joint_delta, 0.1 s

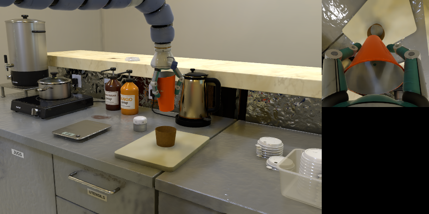R joints -2 29 4 2 3 -29 -123, 985 -249 231, 12 2 -99, -44 90 -3, 65, tips 0 -44 146, 33 19 146, -34 19 146. Torso joints 691. Camera 28 -849 463, 82 52 -25, 54 -84 1

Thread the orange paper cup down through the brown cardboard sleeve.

R505505496490497509501485t500503499i497498499m503498499 T483
